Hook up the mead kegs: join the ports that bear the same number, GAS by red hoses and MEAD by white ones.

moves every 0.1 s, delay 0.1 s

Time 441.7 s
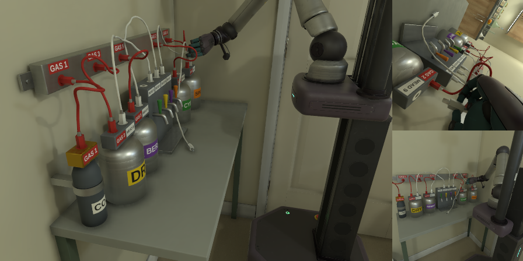C524 R489552567404526503500510400003t518533606i518559608m506545562r490544556l478542551e584469550

R499502499491492499500
hold
hold
hold
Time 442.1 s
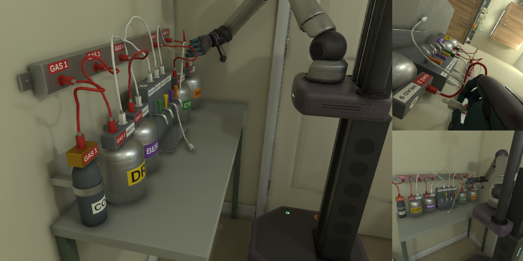C524 R489553566404527491509500400003t518533606i518559608m506545562r490544556l478542551e581475555

hold
hold
hold
hold
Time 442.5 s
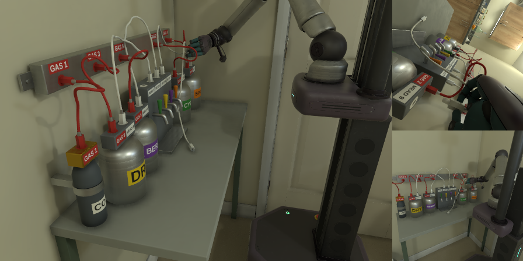C524 R489553566404527491509500400003t518533606i518559608m506545562r490544556l478542551e581475556

hold
hold
R494504500
R487510502500501501500
R479516504
